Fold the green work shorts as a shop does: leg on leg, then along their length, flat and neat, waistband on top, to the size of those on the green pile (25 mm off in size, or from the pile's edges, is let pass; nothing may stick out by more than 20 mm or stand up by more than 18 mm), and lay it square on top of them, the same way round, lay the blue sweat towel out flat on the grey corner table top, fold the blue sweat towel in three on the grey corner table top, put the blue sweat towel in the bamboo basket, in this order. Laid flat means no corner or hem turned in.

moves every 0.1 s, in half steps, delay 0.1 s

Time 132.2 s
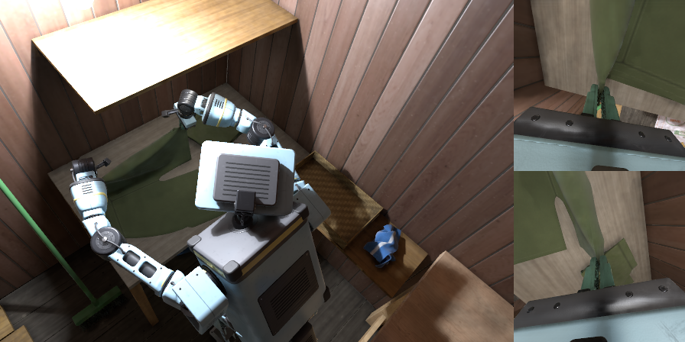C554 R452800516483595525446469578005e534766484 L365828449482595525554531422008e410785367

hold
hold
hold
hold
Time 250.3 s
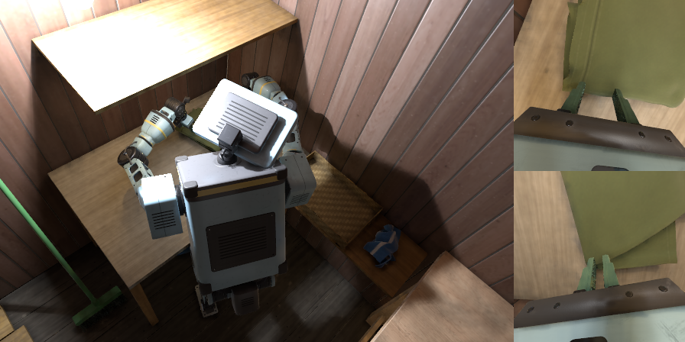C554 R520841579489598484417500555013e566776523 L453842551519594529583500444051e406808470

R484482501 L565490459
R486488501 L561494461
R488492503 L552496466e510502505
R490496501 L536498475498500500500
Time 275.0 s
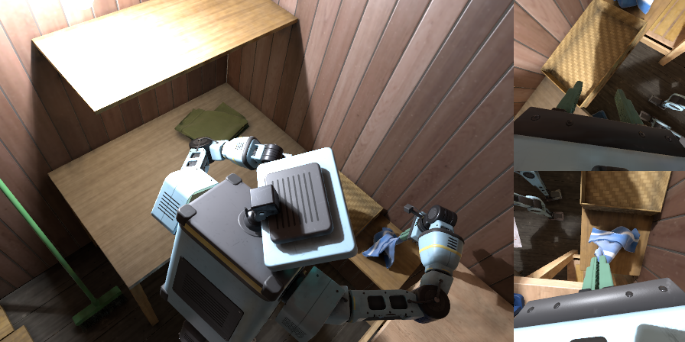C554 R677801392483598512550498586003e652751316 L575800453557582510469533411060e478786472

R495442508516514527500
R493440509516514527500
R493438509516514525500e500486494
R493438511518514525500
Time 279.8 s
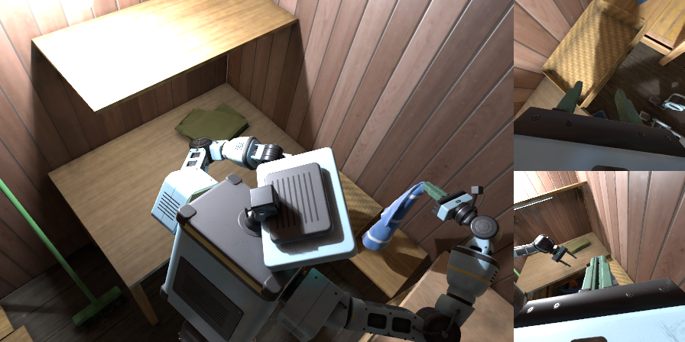C554 R664726403459531586590500543003e650745298 L575800453557582510469533411060e478786472

hold
hold
hold
hold
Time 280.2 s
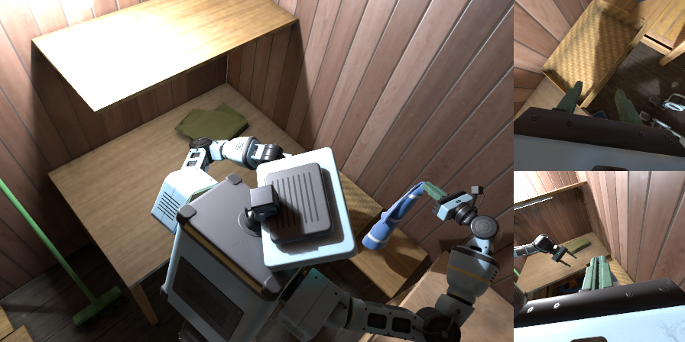C554 R664726403459531586590500543003e650745298 L575800453557582510469533411060e478786472

hold
hold
hold
hold
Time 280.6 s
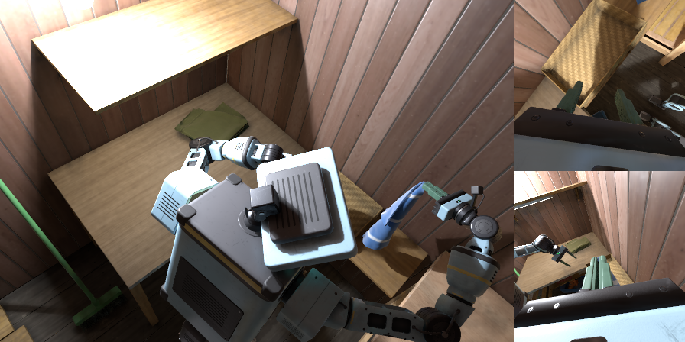C554 R664726403459531586590500543003e650745298 L575800453557582510469533411060e478786472

hold
hold
hold
hold
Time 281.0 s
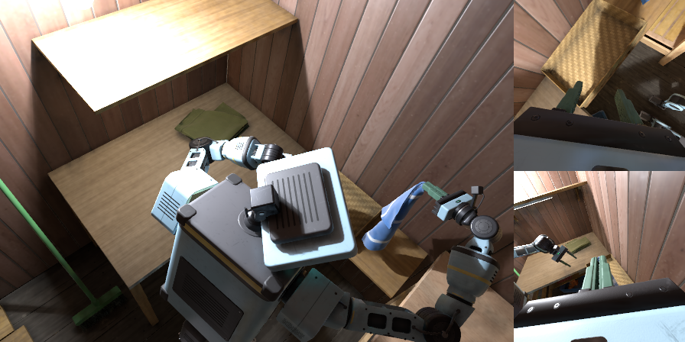C554 R664726403459531586590500543003e650745298 L575800453557582510469533411060e478786472

hold
hold
hold
hold
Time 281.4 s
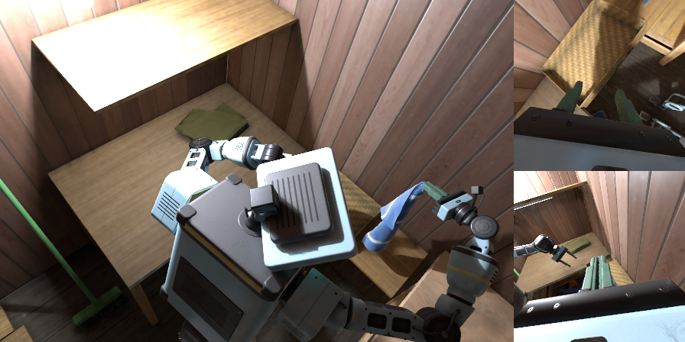C554 R664726403459531586590500543003e650745298 L575800453557582510469533411060e478786472

hold
hold
hold
hold
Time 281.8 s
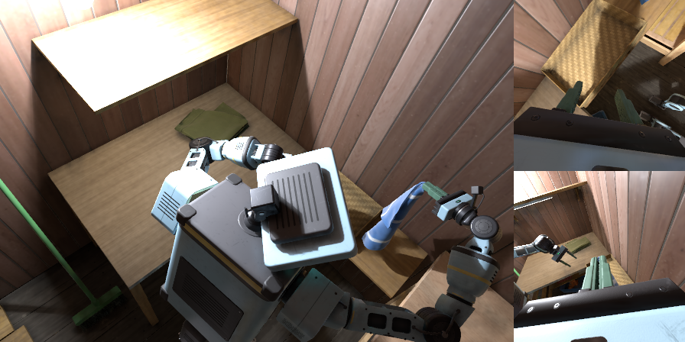C554 R664726403459531586590500543003e650745298 L575800453557582510469533411060e478786472

hold
hold
hold
hold
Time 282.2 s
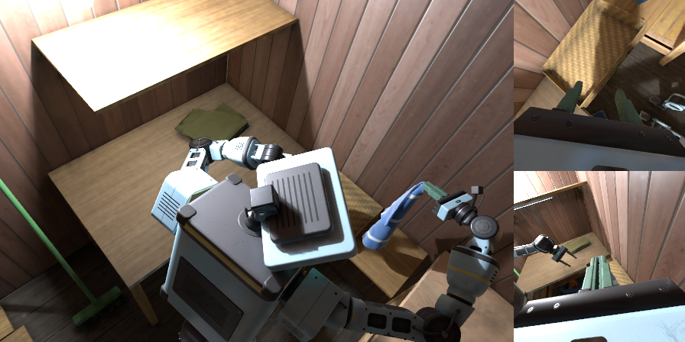C554 R664726403459531586590500543003e650745298 L575800453557582510469533411060e478786472

hold
hold
hold
hold
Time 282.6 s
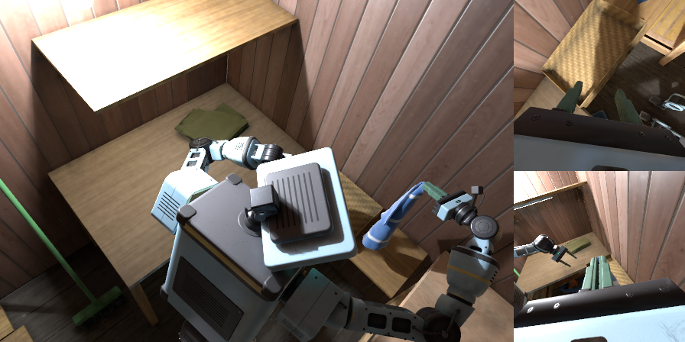C554 R664726403459531586590500543003e650745298 L575800453557582510469533411060e478786472

hold
hold
hold
hold
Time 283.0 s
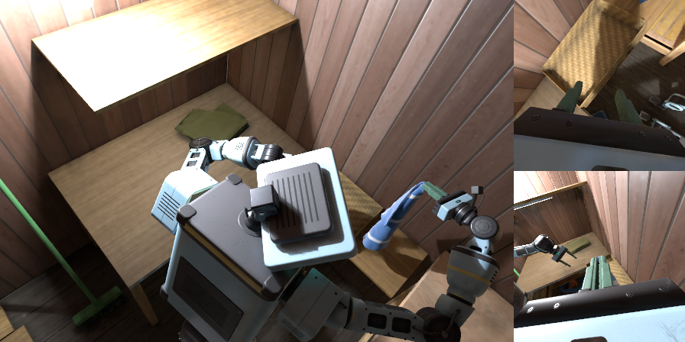C554 R664726403459531586590500543003e650745298 L575800453557582510469533411060e478786472

hold
hold
hold
hold
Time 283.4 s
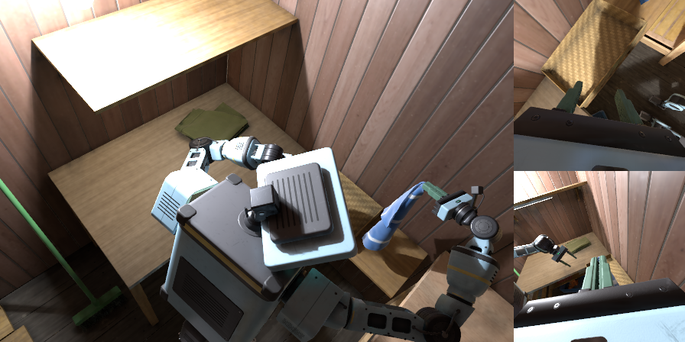C554 R664726403459531586590500543003e650745298 L575800453557582510469533411060e478786472

hold
hold
hold
hold
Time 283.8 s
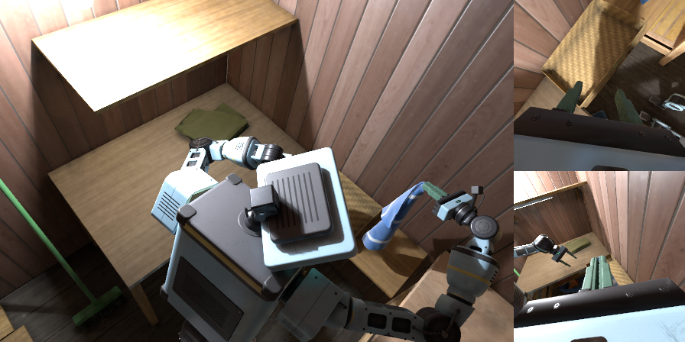C554 R664726403459531586590500543003e650745298 L575800453557582510469533411060e478786472

hold
hold
hold
L502500500500500498500
R498498502500504500500 L502498498
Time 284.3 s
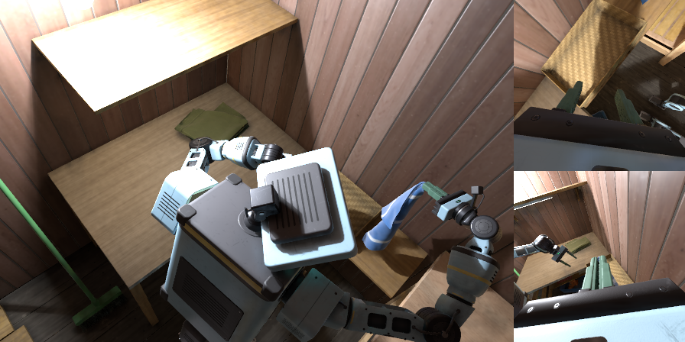C554 R664726403459531586590500543003e650745298 L575800453557582510469533411060e478786472

R496496506500508500500 L504498496498498494500
R494496506502512500500 L508496493495498490497
R493496509500516500500 L510496493495498488500
R493496513500518500500 L511494491495496486500
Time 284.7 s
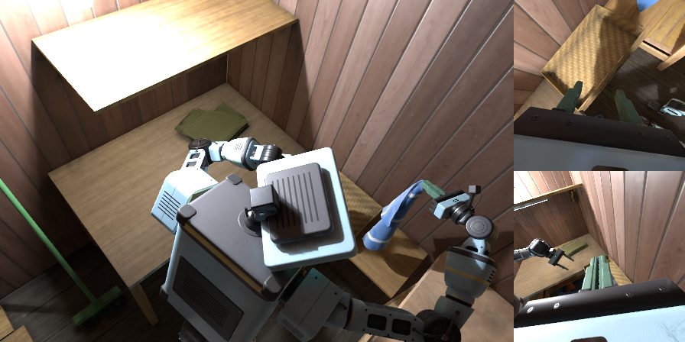C554 R663725405466531589593500536003e650745297 L576799452561579509472533410057e477788471

R489494515500520500500 L513494491495496482500
R489496515500524502500 L513494489495496482500
R489494515500526500500 L513492489495496482500
R489494517500524500500 L515494489495496480497
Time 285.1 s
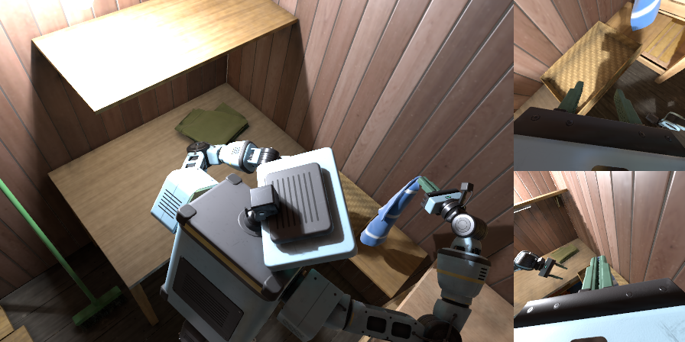C554 R661724408481531593598500520003e649744293 L579798450570571508479532408057e475791470

R491496517500524500500 L515494489493496480500
R491496517500524500500 L515492489493496480500
R489494515500524500500 L513492489495496480500
R487496515500524500500 L513492489495496480500
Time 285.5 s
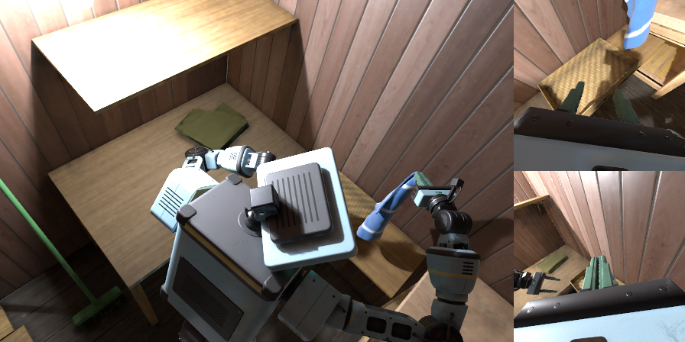C554 R659723412498531595600500502003e648742292 L583796447580560507486530406054e473796467

R489496517500524500500 L513492489493496480500
R489496517500524502500 L513492489493496482497
R489498517500524502500 L513492491495496482500
R489498517500524500500e501478518 L515492491495496480500
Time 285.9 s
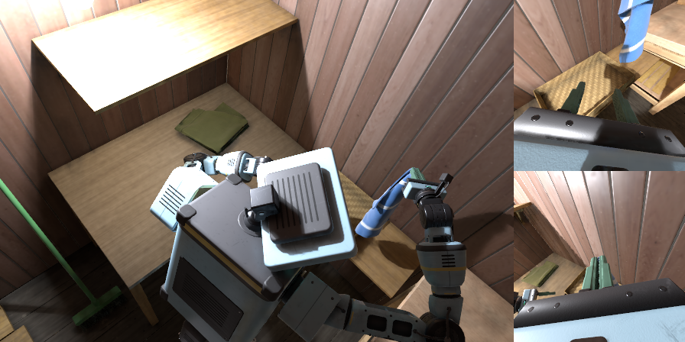C554 R656722415516531594599500483003e649739294 L586794445587549507493527404051e472801463

R489498517498524500500 L513492489493496480500
R489496515498524500500 L511492489493496480500
R489496515500524500500 L513490491495496480500
R489500517500524500500 L513492491495496482497
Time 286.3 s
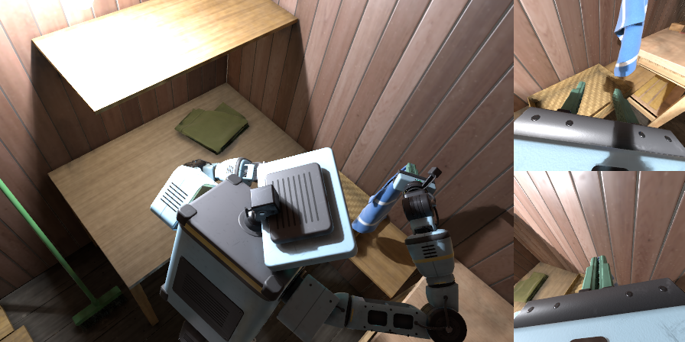C554 R654721419533531589594500466003e649735299 L588793443593536508500523403051e472808458

R489500517500524500500 L513492491495494482500
R489498517500524500500 L511492491493494480500
R489498517500524500500 L511492489493496480500
R489498517500524500500 L511492489495496480500
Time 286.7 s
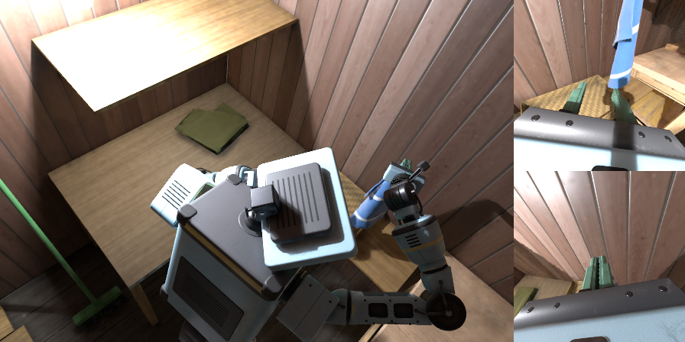C554 R652721422549531582586500449003e650731308 L591791440597523510506517402048e472814452

R489498517500524500500 L513492491495496480500
R489498517500524500500 L513490491493496482500
R489498517500526500500 L511490491493496482500
R487498517500526500500 L511492491495496480497
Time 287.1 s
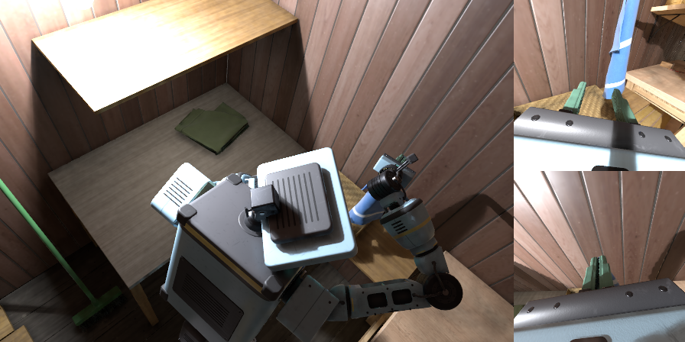C554 R649720426563531572575500434003e648727319 L594789438599509512511512401048e473821444

R487500519500524500500 L511492491495496480500
R487500519500524500500 L509492489495494480500
R489500517500522500500e478474552 L509492491495496482500
R489500515498520500500 L510492493495496484500
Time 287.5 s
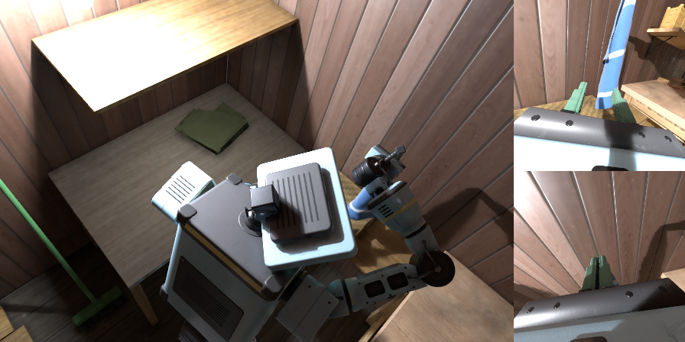C554 R646720430575531559562500421003e645722333 L596787436599495515516505401045e475827433

R491498513498516500500 L508492493495496486500
R493500509500514500500 L506496494495498490500
R496500504500510500500 L504498496498498494500
R498500504 L502498498500500496500
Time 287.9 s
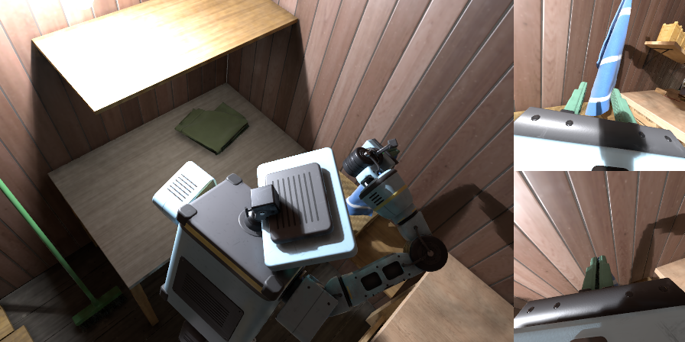C554 R644720433581531549552500414003e641718341 L598786435598487518518501402045e477830425

R500500502500502500500 L500498500500500498500
L500500500
hold
hold
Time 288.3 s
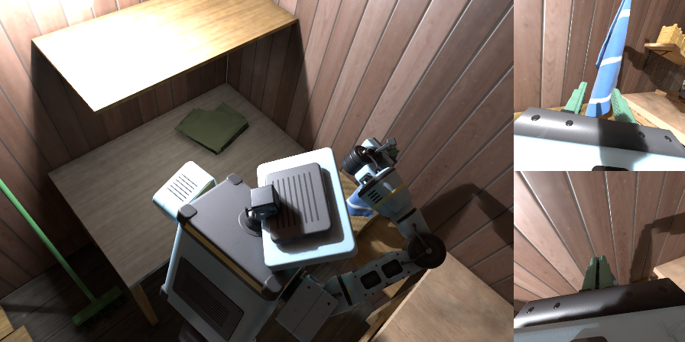C554 R644720433582531548550500414003e640718343 L598786435597486518518500402045e477831424

hold
hold
hold
hold
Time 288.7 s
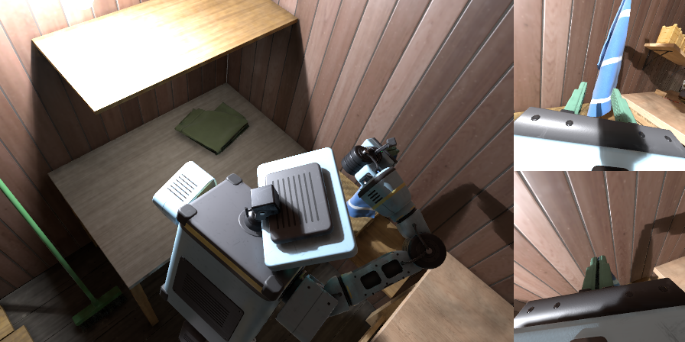C554 R644720433582531548551500414003e640718343 L598786435597486518518500402045e477831424

hold
hold
hold
hold
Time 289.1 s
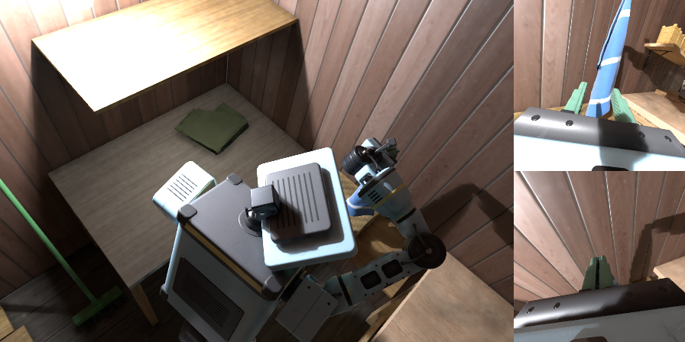C554 R644720433582531548551500414003e640718343 L598786435597486518518500402045e477831424

hold
hold
hold
hold
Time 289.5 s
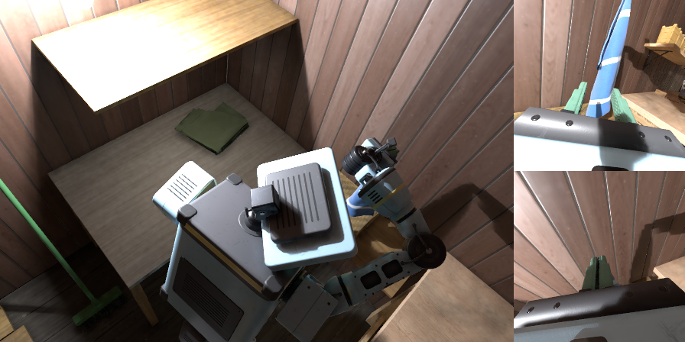C554 R644720433582531548551500414003e640718343 L598786435597486518518500402045e477831424

hold
hold
hold
hold
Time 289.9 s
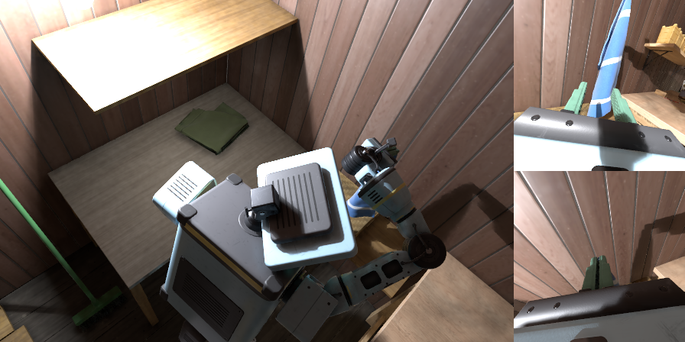C554 R644720433582531548551500414003e640718343 L598786435597486518518500402045e477831424

hold
hold
hold
hold
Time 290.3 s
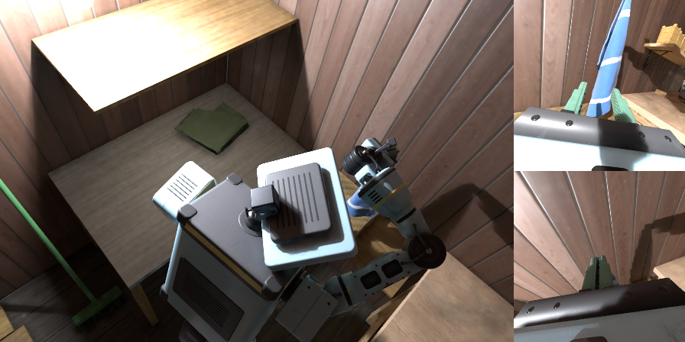C554 R644720433582531548551500414003e640718343 L598786435597486518518500402045e477831424

hold
hold
hold
hold
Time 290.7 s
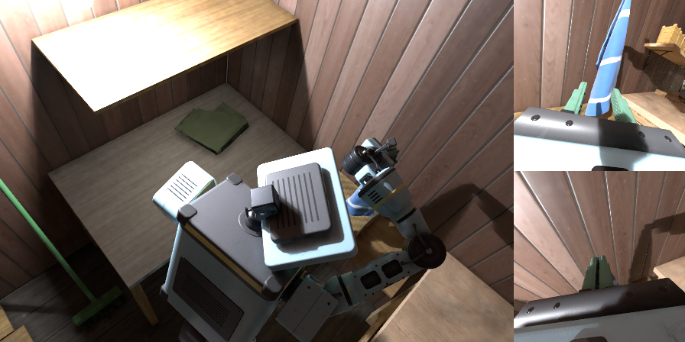C554 R644720433582531548551500414003e640718343 L598786435597486518518500402045e477831424

hold
hold
hold
hold
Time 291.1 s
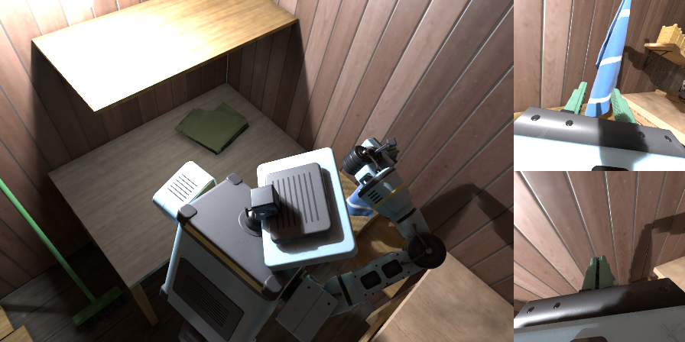C554 R644720433582531548551500414003e640718343 L598786435597486518518500402045e477831424

hold
hold
hold
hold
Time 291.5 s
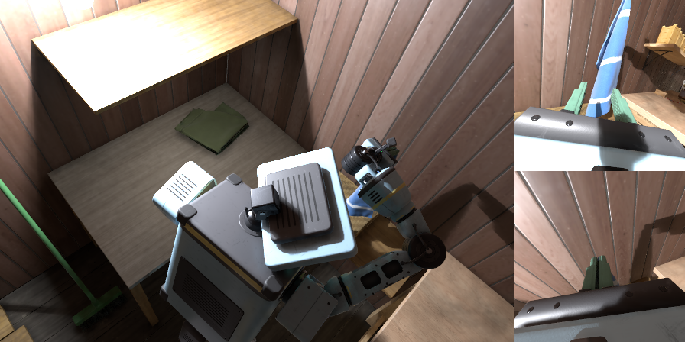C554 R644720433582531548551500414003e640718343 L598786435597486518518500402045e477831424

hold
hold
hold
hold
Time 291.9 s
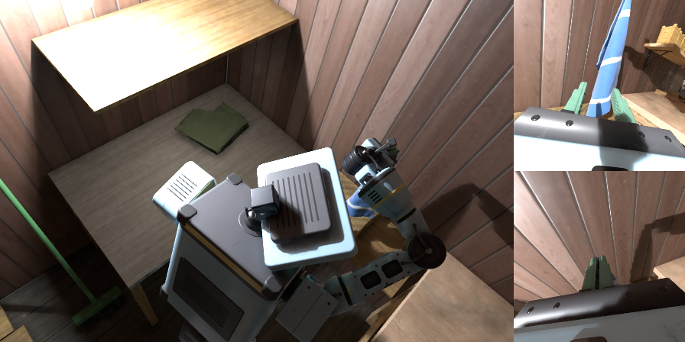C554 R644720433582531548551500414003e640718343 L598786435597486518518500402045e477831424

hold
hold
hold
hold
hold
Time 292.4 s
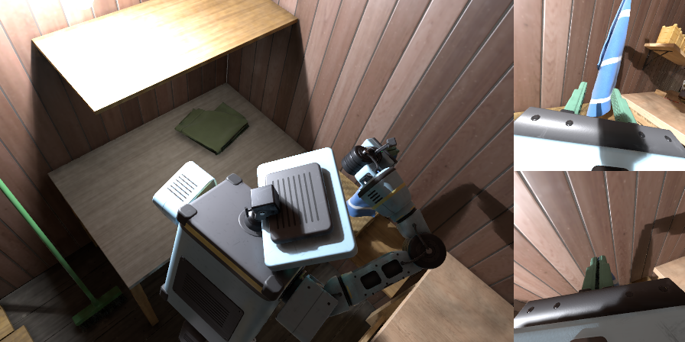C554 R644720433582531548551500414003e640718343 L598786435597486518518500402045e477831424

hold
hold
hold
hold
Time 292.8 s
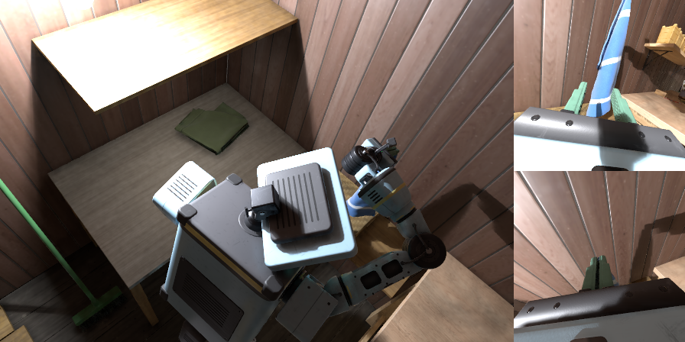C554 R644720433582531548551500414003e640718343 L598786435597486518518500402045e477831424

hold
hold
hold
hold
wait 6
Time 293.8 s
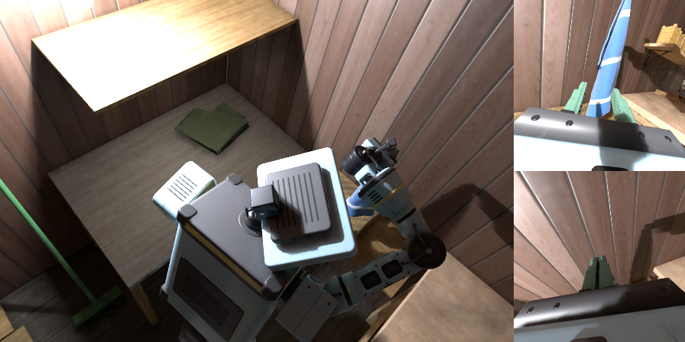C554 R644720433582531548551500414003e640718343 L598786435597486518518500402045e477831424

hold
hold
hold
hold
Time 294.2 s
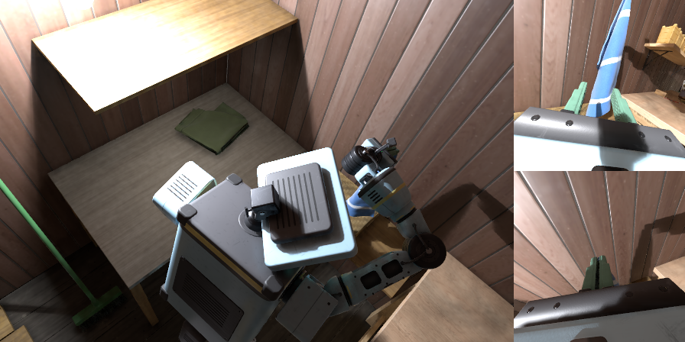C554 R644720433582531548551500414003e640718343 L598786435597486518518500402045e477831424

hold
hold
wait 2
L506498502
L514496503500500500494
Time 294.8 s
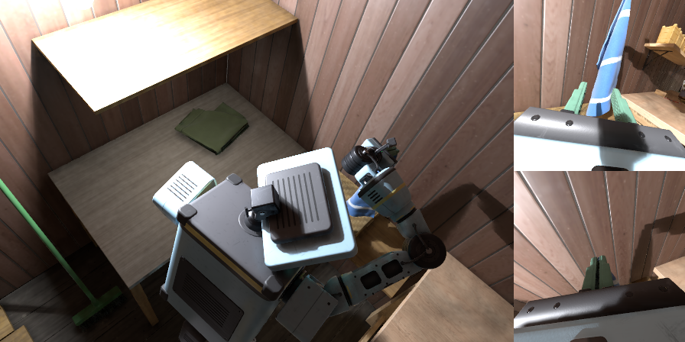C554 R644720433582531548551500414003e640718343 L598786435597486518518500402045e477831424

L529492508
L541488511500500500488
L551484512
L557484514500500500494
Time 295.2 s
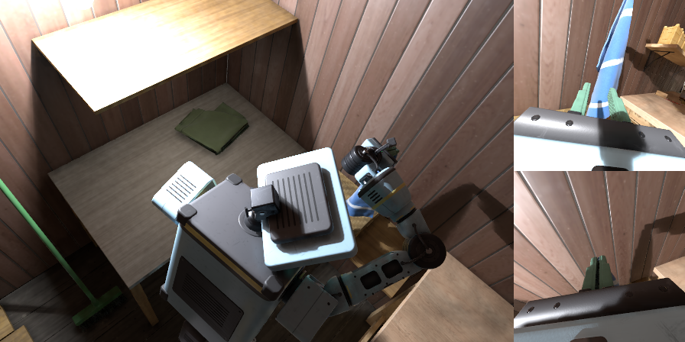C554 R644720433582531548551500414003e640718343 L604784436597486518518500402032e483830425

L559482516
L557484516500500500495
L551484512
L545486511e539474511
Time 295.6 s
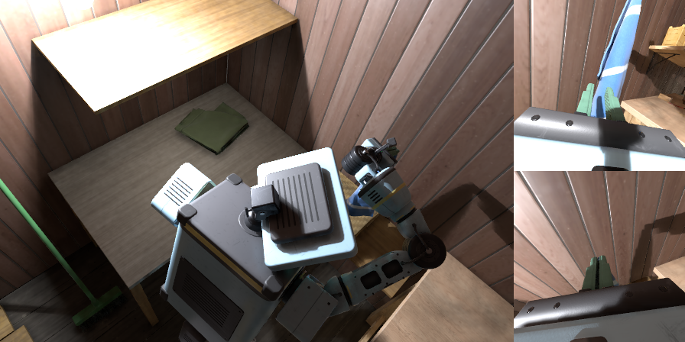C554 R644720433582531548550500414003e640718343 L617780440597486518518500402021e496826428

L531492508
L518494505
hold
L502498502500500500497
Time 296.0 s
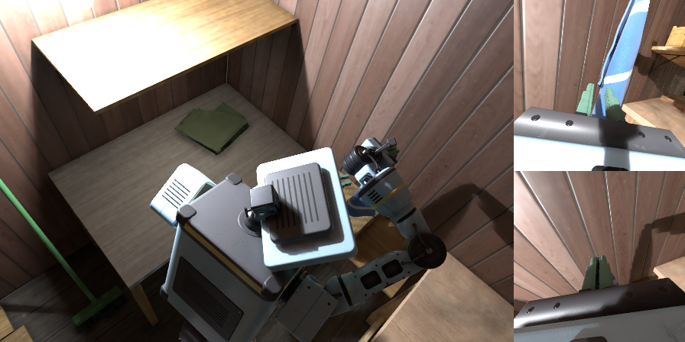C554 R644720433582531548551500414003e640717343 L624778441597486518518500402021e502822430

L500500502500500500497
L500500500500500500497
hold
hold
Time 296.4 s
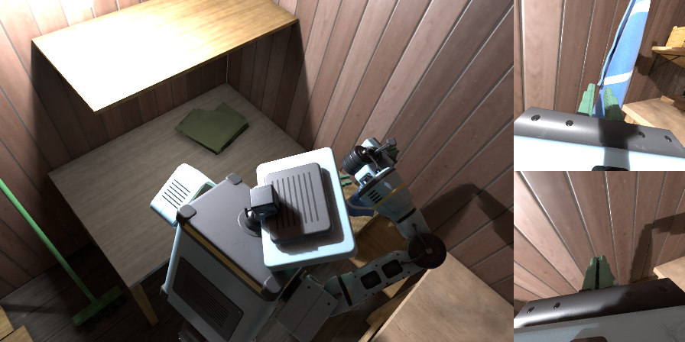C554 R644720433582531548551500414003e640717343 L625778442597486518518500402018e503821430

hold
hold
L502498502
L508496501
L516494503
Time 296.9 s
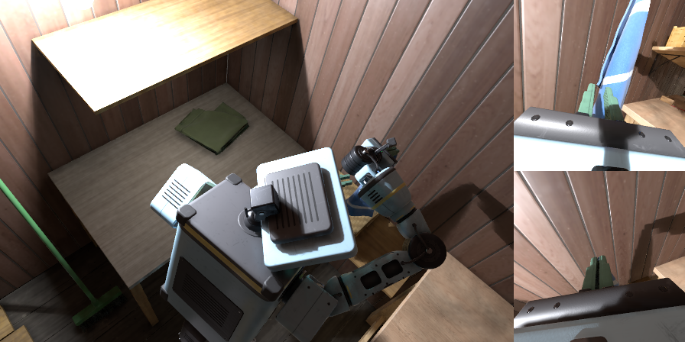C554 R644720433582531548551500414003e640717343 L625778442597486518518500402018e503821430

L522492504
L529492506
L532492506
L532494506
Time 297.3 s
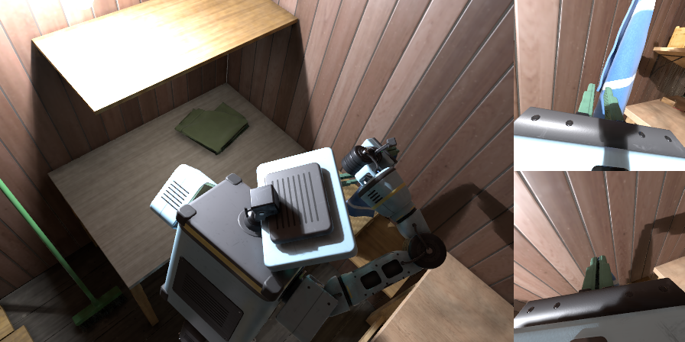C554 R644720433582531548551500414003e640717343 L631776443597486518518500402018e507819430

L529496506
L518498505
L510500503
hold
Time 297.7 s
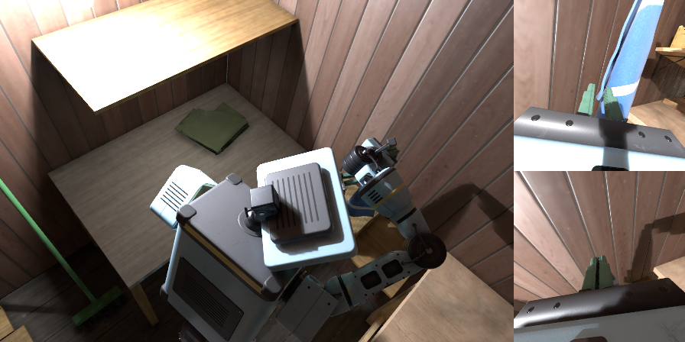C554 R645720433582531548551500414003e640717343 L636775444597486518518500402018e512816430

L502498500
L500498500500500500482
L500500500
hold
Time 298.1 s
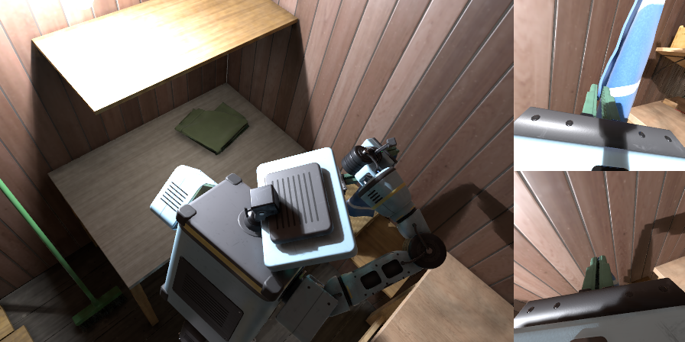C554 R644720433582531548551500414003e640717343 L636775444597486518518500402004e513816430

hold
hold
hold
hold
